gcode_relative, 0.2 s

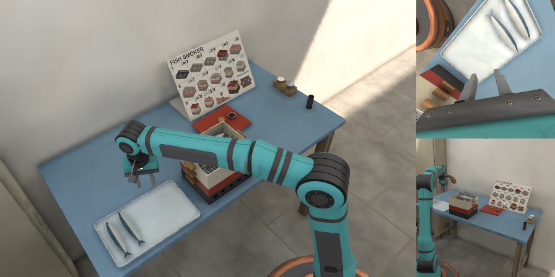R 536 505 969, 0 -1 -100, 24 97 -1, 38. Base. Camera -237 556 1933, 65 -24 -72, -38 -92 -3

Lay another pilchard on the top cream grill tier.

G91 G1 X-12.2 Y31.3 Z-25.4 A0.2 B-0.1 C8.0 S38.0
